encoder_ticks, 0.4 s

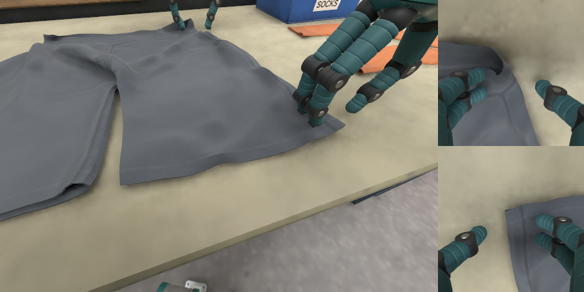R joints 84 55 -66 126 80 -87 -30, 361 -94 27, -5 8 -100, -48 87 9, 54, tips 0 -36 146, 12 35 147, -12 35 146. L joints 103 33 -81 39 -91 84 -36, 666 185 25, -1 10 -100, 44 -89 -9, 54, tips 0 36 146, 12 -35 147, -12 -35 147. Torso joints 423. Base. Head 12 52. Camera 175 16 149, 60 13 -79, 21 -98 0
3008,2670,1293,3487,2962,1058,1707,54,0,-36,146,12,35,147,-12,35,146,3217,2426,1129,2494,1015,3006,1642,54,0,36,146,12,-35,147,-12,-35,147,423,0,0,2048,2184,2639

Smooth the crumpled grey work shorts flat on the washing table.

2998,2667,1286,3482,2948,1065,1703,54,0,-36,146,12,35,147,-12,35,146,3209,2420,1128,2484,1013,2997,1638,54,0,36,146,12,-35,147,-12,-35,147,423,0,0,2048,2184,2638
